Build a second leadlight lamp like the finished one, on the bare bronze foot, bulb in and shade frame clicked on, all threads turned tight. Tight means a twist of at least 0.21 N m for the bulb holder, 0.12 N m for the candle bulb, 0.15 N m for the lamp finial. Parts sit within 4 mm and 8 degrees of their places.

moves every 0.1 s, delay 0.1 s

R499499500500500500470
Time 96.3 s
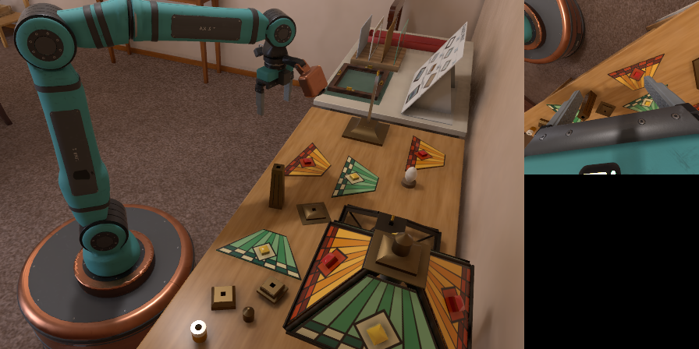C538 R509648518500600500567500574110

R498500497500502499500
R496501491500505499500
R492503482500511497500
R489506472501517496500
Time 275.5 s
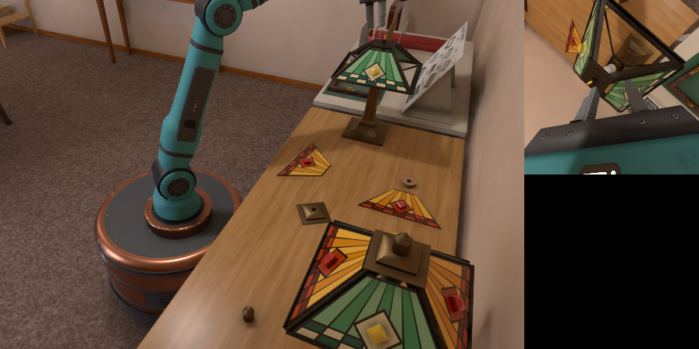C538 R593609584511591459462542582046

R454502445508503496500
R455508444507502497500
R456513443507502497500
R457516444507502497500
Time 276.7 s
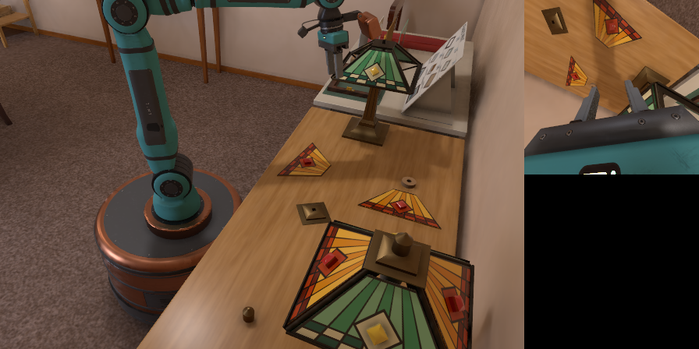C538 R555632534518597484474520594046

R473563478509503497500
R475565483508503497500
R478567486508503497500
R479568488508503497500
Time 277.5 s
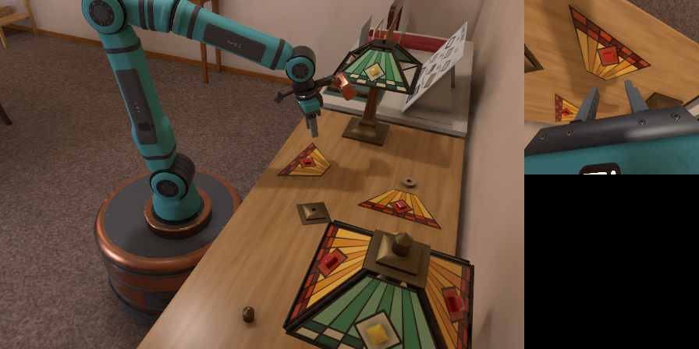C538 R540676523523597501481503598046

R496554497
R500543499
R501527500500500500500
hold
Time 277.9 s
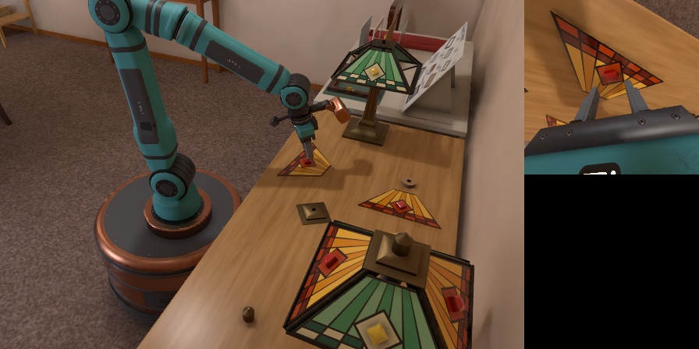C538 R539694522524597504482500598046

hold
hold
hold
R500505501
R501511501
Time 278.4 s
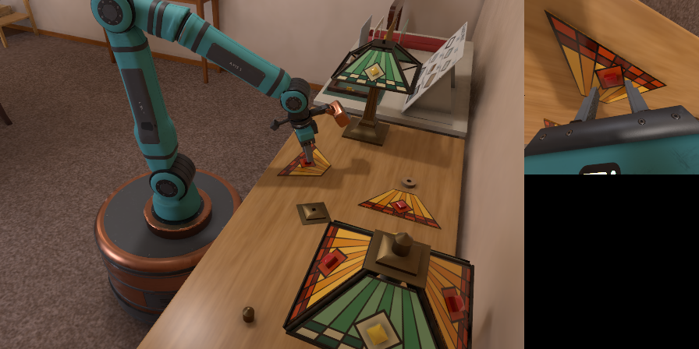C538 R539696522524597504482500598046

R501515501
R501515501
R500510501
hold
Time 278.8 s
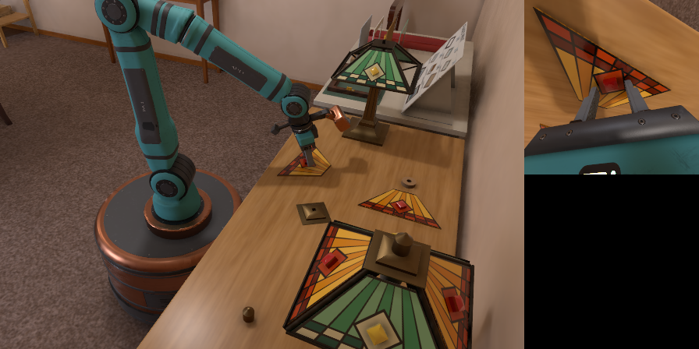C538 R540700522524597504482500598046

hold
R500499500500500500460
R500499500500500500460
R499499500500500500462
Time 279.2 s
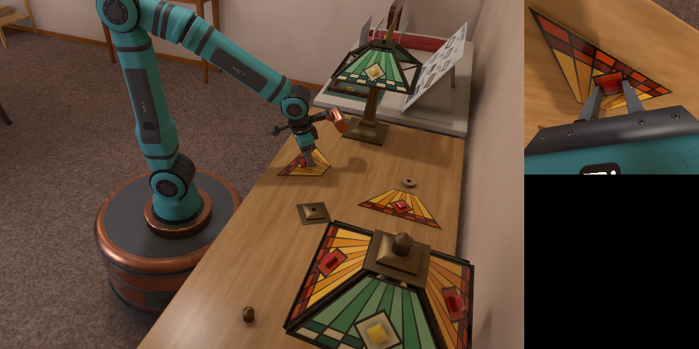C538 R540701522524597504482500598027

R499499500
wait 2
R499489500
R497478503500499499500
R487465512499499496500
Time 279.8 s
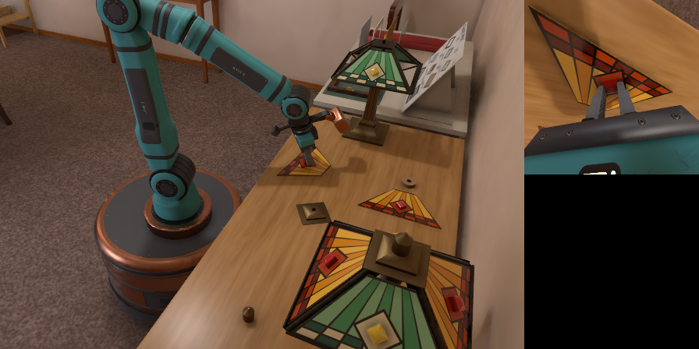C538 R540701522524597504482500598021

R475458524497498493500
R467455535495497489500
R465455542494496487500
R473454547493496486500
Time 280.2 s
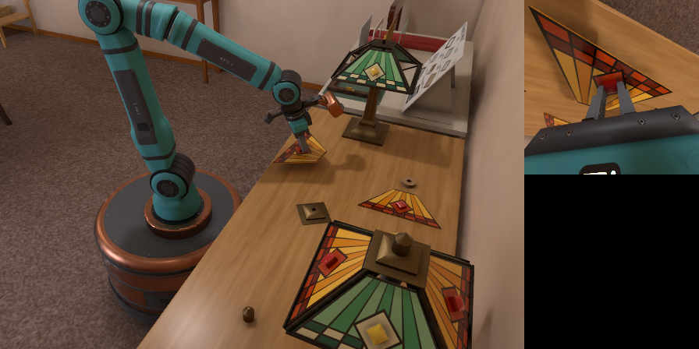C538 R534690528530595502481504598021

R483453551493496486500
R494451553494496487500
R502449554495496488500
R509449554495497489500
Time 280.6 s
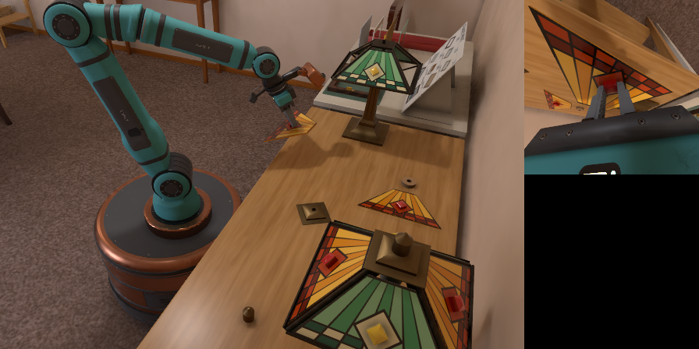C538 R527675543544590496478515596021

R514448554495497490500
R519449554495497490500
R523449553495497489500
R529450550494497488500
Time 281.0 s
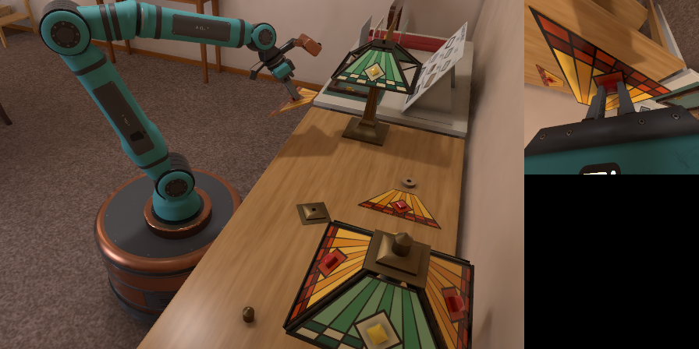C538 R530658560555583492477524594021

R535451546493497487500
R543453540492497487500
R551457534492497486500
R559461527492497486500
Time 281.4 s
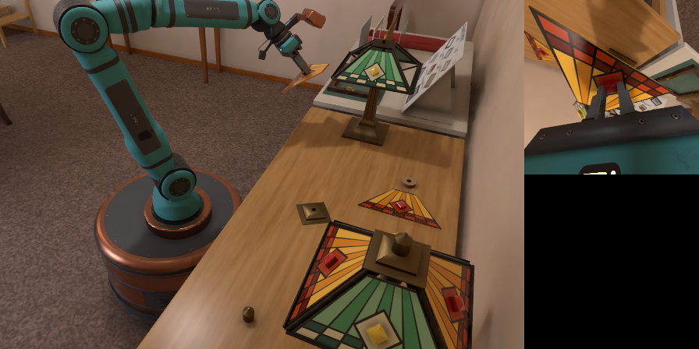C538 R541643576566575489478534591021

R563465521492497486500
R564470515492498487500
R560475511493498488500
R548488505495499492500
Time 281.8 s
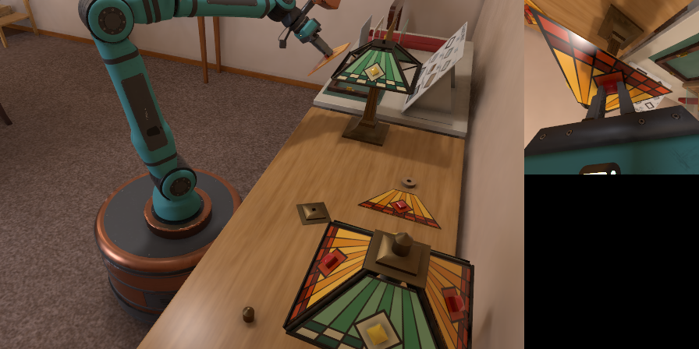C538 R561631584576563485481545587021

R534499499497499495500
R519505496
hold
hold
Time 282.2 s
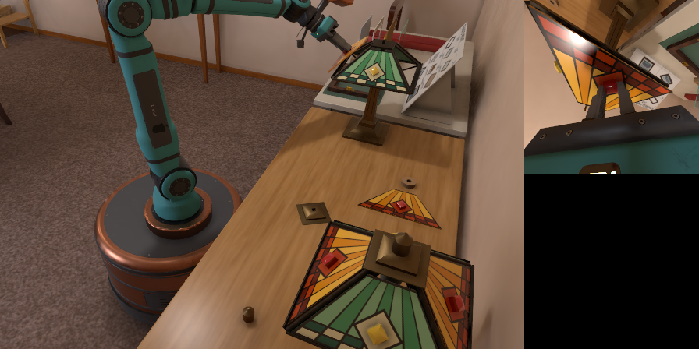C538 R574629585580557483483550585021

hold
hold
R501500498
R503502496
R505504495
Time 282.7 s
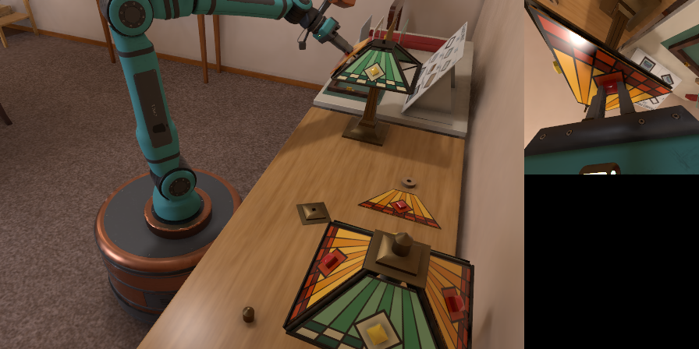C538 R576630584581557483483550585021

R505505496
R503503497
R501501498
hold
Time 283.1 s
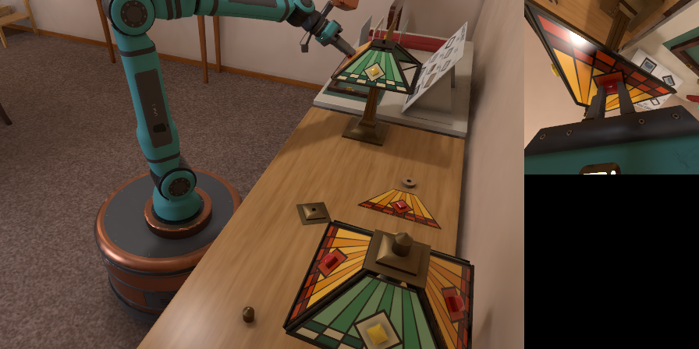C538 R578632583581557483483550585021

hold
hold
R499499500500500499516
hold
hold
